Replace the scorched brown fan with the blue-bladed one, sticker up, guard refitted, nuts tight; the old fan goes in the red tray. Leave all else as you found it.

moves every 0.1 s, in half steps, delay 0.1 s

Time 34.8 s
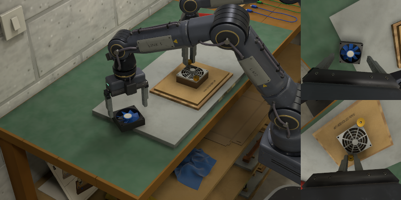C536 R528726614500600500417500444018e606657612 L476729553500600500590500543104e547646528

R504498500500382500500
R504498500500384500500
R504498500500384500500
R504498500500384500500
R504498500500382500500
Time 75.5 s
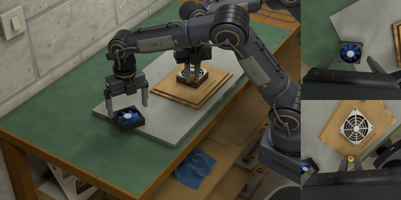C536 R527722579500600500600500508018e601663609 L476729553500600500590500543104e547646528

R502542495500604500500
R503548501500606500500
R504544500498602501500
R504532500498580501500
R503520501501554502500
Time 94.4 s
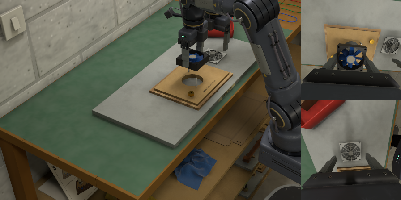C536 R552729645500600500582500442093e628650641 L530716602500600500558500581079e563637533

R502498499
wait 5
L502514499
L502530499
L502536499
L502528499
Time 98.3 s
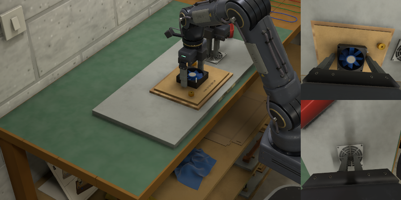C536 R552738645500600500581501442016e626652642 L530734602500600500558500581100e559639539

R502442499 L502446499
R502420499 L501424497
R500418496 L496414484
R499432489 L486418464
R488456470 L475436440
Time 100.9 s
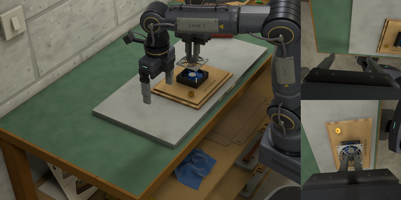C536 R529716602500600500581500442016e607657618 L500700534500600500558500581100e575636513

R504534500
R503528501
R503524501
R503520501
R503520501
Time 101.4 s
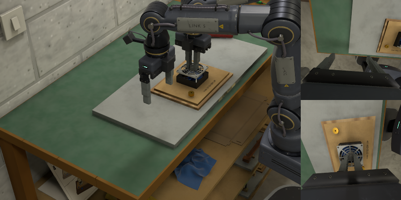C536 R530724602500600500581500442016e606658619 L500700534500600500558500581100e575636513

R504520500
R504514500
hold
R502500499
hold
R502500499500500500518
hold
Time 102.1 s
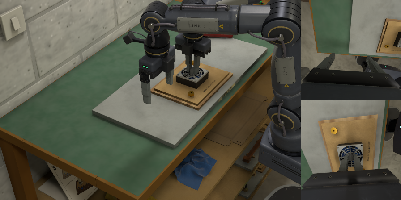C536 R530727602500600500581500442016e606659619 L500700534500600500558500581100e575636513

hold
hold
hold
hold
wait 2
R503480501500502500500
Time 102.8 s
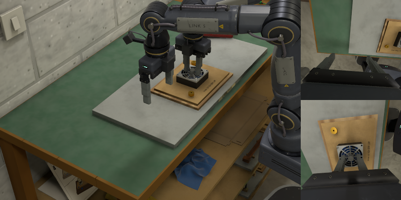C536 R530728602500600500581500442034e606659619 L500700534500600500558500581100e575636513

R503464498500508500500
R501460486501516502500
R498470469501520502500
R493480439500522500500
R492490417499524498500
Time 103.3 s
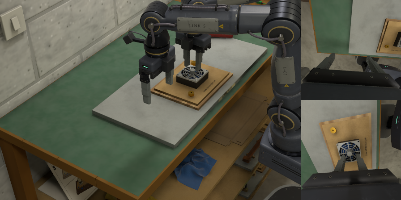C536 R529721599499600500575501434034e606657616 L500700534500600500558500581100e575636513

R492500408500524500500
R492508417500524500500
R495522443500524500500
R498534471498524501500
R502536492498518501500
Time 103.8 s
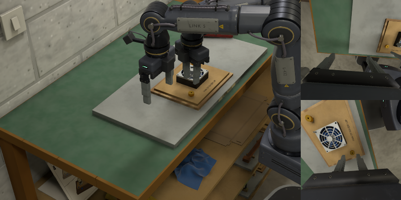C536 R527722579500600500560500420034e601662604 L500700534500600500558500581100e575636513

R503530498500510500500
R503520501500504500500
R502508499
hold
hold
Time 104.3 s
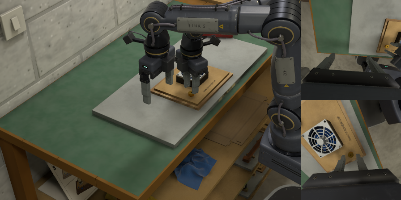C536 R527729578500600500552500415034e601663603 L500700534500600500558500581100e575636513

hold
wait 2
R503512501501502502500
R504524502
R504526502
R503520501
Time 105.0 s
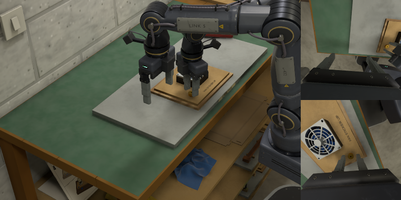C536 R527732578500600500551500414034e601663604 L500700534500600500558500581100e575636513

R502514499
hold
hold
R504500500
hold
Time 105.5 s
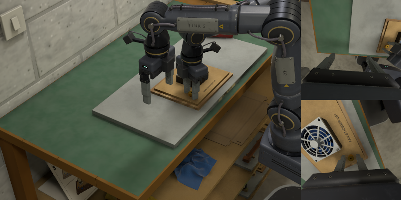C536 R527735578500600500551500414034e600663604 L500700534500600500558500581100e575636513

hold
hold
R503498501500500500466
hold
hold
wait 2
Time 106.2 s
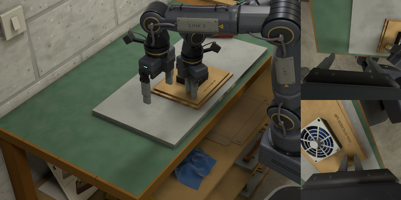C536 R527735578500600500551500414018e600663604 L500700534500600500558500581100e575636513

hold
R502494499500490500500
R502486499500472500500
R503478501500446500500
R503470501500416500500
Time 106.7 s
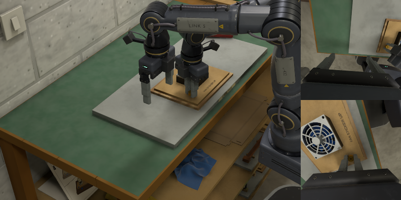C536 R527734578500600500562500422018e600663604 L500700534500600500558500581100e575636513

R503460501500396500500
R503452501500390500500
R506450506500388500500
R510456517500386500500e502500529
R517464530500386500500e508494539
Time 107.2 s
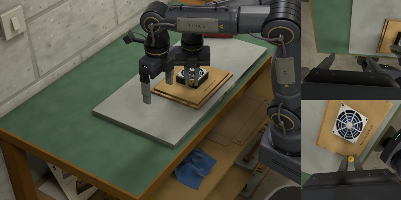C536 R527723579500600500600500503018e600663607 L500700534500600500558500581100e575636513

R519472538500386500500e513492543
R520480535500388500500
R518486531500390500500
R514488524500402500500
R510492517500428500500
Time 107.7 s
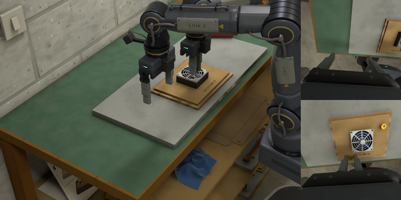C536 R531718588500600500552500585018e603662618 L500700534500600500558500581100e575636513

R508494509500458500500
R505496504500480500500
R504496502500492500500
hold
hold
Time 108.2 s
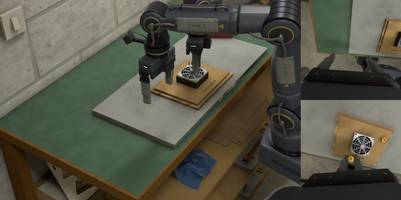C536 R532717589500600500526500596018e603662621 L500700534500600500558500581100e575636513

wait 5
R502514499
R502530499
R503536501
R504528500499500503500
R504520500
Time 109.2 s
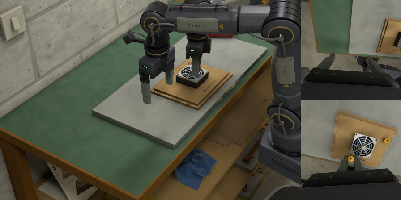C536 R532722589501600500527500596018e603663622 L500700534500600500558500581100e575636513

R503516501
R501516502
R502516499
hold
hold
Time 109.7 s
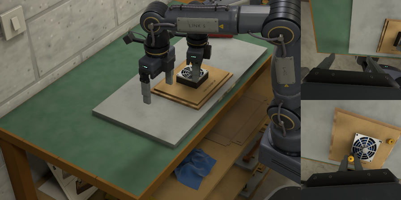C536 R532727589500600499527501596018e603663623 L500700534500600500558500581100e575636513

R503502501500546500500
R503502501500592500500
R503502501500618500500
R503502501499616498500
R503502501499618498500
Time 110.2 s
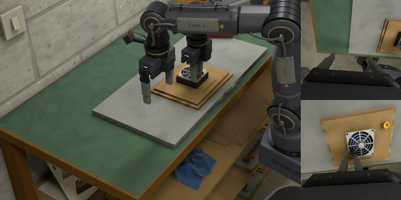C536 R532727589499600500571501571018e604661621 L500700534500600500558500581100e575636513

R503502501500620500500
R503502501500620500500
R503502501500620500500
R503502501500618500500
R502502499499618498500
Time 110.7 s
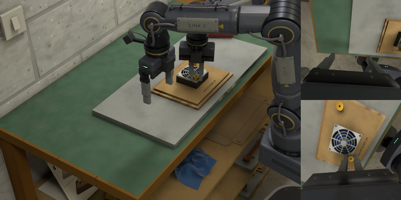C536 R532727589499600499597500474018e606658615 L500700534500600500558500581100e575636513

R502502499499620498500
R502502499500620500500
R503502501500618500500
R503502501500620500500
R503502501499620498500
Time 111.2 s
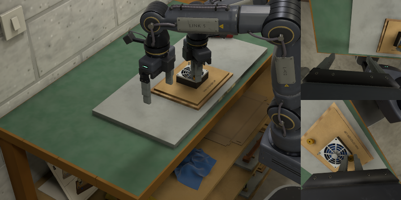C536 R532727589499600500527500404018e607655609 L500700534500600500558500581100e575636513

R503502501499618498500
R503502501500620500500
R503502501500620500500
R503502501500620500500
R503502501500620500500
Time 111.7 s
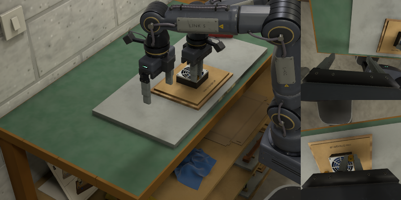C536 R532727589500600500430499429018e608654602 L500700534500600500558500581100e575636513

R503502501500620500500
R503502501500618500500
R503502501500620500500
R503502501500620500500
R503502501500620500500
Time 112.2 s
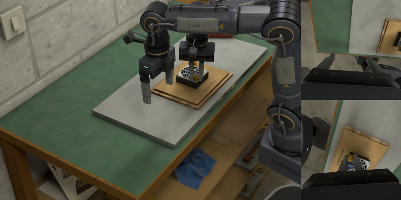C536 R532727589500600500403500525018e609654595 L500700534500600500558500581100e575636513

R503502501500610500500
R503502501500572500500
R503502501500530500500
hold
hold
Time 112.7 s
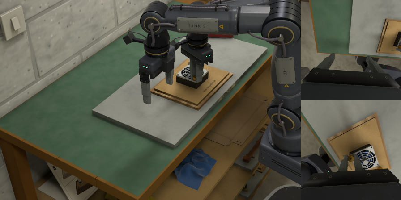C536 R532727589500600500446500584018e609655590 L500700534500600500558500581100e575636513

R503502501500500500510
R503502501500500500507
hold
hold
R503498498500492500500
R503498498500454500500
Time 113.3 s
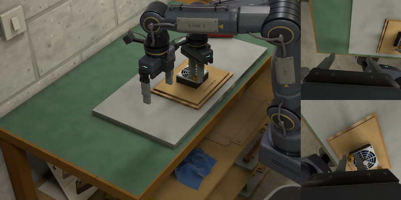C536 R532727590500600500446500584027e609655590 L500700534500600500558500581100e575636513

R502498499500412500500
R503498501500388500500
R503498501500382500500
R504498500498382501500
R502496499498380501500
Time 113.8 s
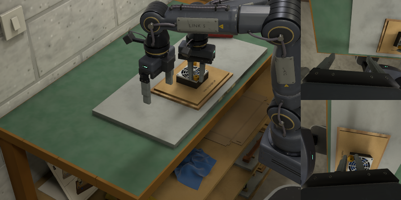C536 R532727589500600500404500528025e609654595 L500700534500600500558500581100e575636513

R503498501500384500500
R502498499501382502500
R503498501501384502500
R503498501500384500500
R504498500500380500500
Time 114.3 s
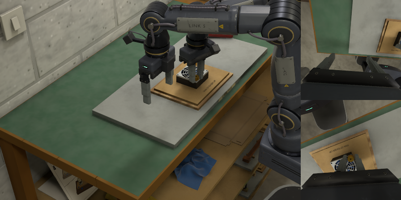C536 R532727589499600500428499430025e608654602 L500700534500600500558500581100e575636513

R502498499500384500500
R503498501501384502500
R503498501501384502500
R504498500500384500500
R503498498500382500500
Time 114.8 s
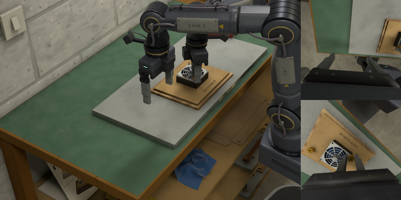C536 R532727589499600500525500403025e607656609 L500700534500600500558500581100e575636513

R502500499500382500500
R503500501501384502500
R503498501501382502500
R503498501500382500500
R502498499500382500500
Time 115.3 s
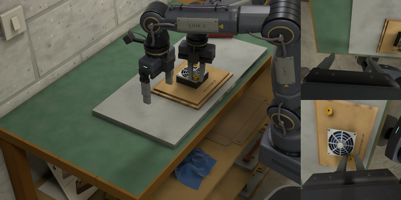C536 R532727589500600500596500473025e605658615 L500700534500600500558500581100e575636513

R503498501501384502500
R504498500501384502500
R504498500500382500500
R502498499500382500500
R502498499500390500500
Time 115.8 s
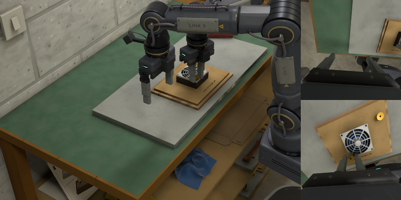C536 R532727589500600500571500570025e604661621 L500700534500600500558500581100e575636513

R503498498500430500500
R503498501500470500500
R503500501
hold
R503498501498500501475
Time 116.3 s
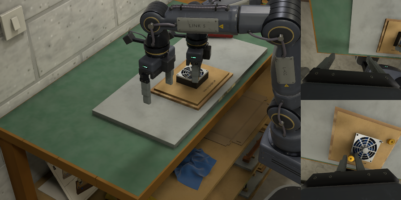C536 R532727589500600500526500597025e603663623 L500700534500600500558500581100e575636513

hold
hold
R503500498
hold
hold
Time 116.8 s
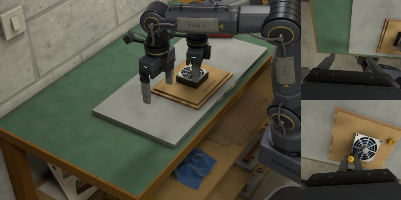C536 R532727589500600499526501597018e603663623 L500700534500600500558500581100e575636513

R503500498501508502500
R503500498500548500500
R503500498500590500500
R503500498500612500500
R503500498500618500500
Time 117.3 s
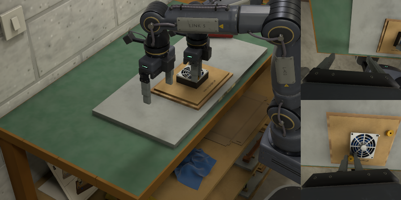C536 R532727589500600500554501584018e603662622 L500700534500600500558500581100e575636513

R503500498499618498500
R502500499499616498500
R502500499500616500500
R502500499500618500500
R502500499500618500500
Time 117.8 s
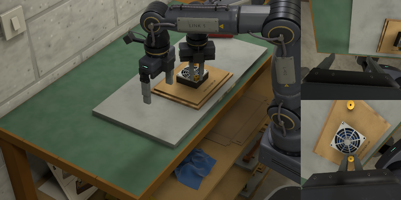C536 R532727589500600500600500494018e605658616 L500700534500600500558500581100e575636513

R502500499500616500500
R502500499500618500500
R502500499500618500500
R502500499498620501500
R502498499498618501500
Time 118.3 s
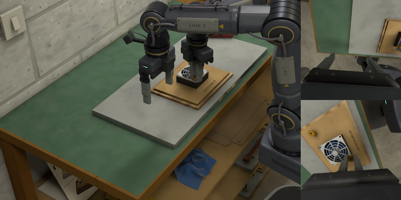C536 R532727589500600500545500411018e607656610 L500700534500600500558500581100e575636513

R502500499500618500500
R502500499500618500500
R502498499500616500500
R502498499500618500500
R502498499500616500500
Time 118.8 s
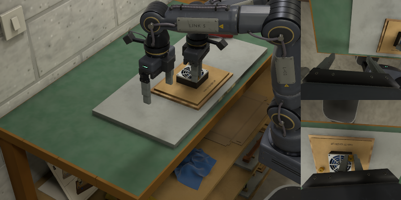C536 R532727589500600500445500416018e608654603 L500700534500600500558500581100e575636513

R503500501500618500500
R503498501500618500500
R503498501500616500500
R503500501500620500500
R503500501500618500500
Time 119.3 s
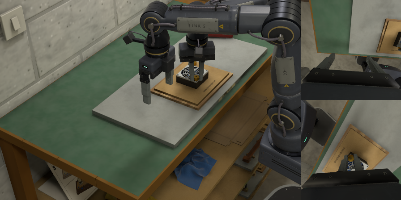C536 R532727589500600500400500505018e609654596 L500700534500600500558500581100e575636513

R503500501500618500500
R503498501500608500500
R503498501500572500500
hold
hold
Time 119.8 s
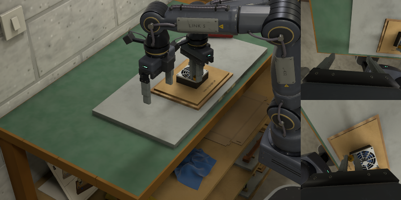C536 R532727589500600500444500583018e609655590 L500700534500600500558500581100e575636513

R503498501500500500500
R503498501500500500510
R503498501500500500507
hold
hold
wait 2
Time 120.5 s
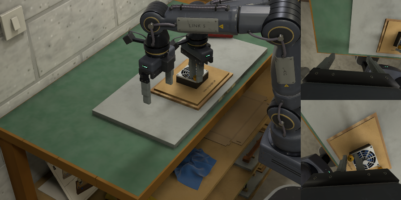C536 R532727589500600500446500584025e609655590 L500700534500600500558500581100e575636513

R503500498500492500500
R503500498500454500500
R504498500500412500500
R503498501501386502500
R503498501501382502500
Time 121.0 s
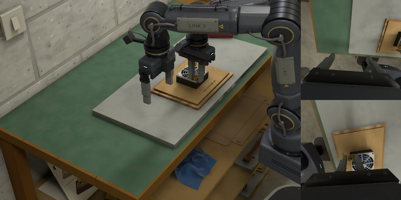C536 R532727589500600500417500556025e609655592 L500700534500600500558500581100e575636513

R503498501500382500500
R503498501500384500500
R503498501500380500500
R502498499500382500500
R503498501500382500500
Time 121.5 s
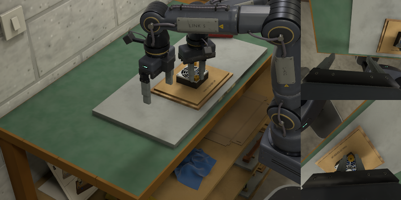C536 R532727589500600500410500455025e609654599 L500700534500600500558500581100e575636513

R503500501500382500500
R503500501500382500500
R502498499500384500500
R503498498500382500500
R504498500501382502500
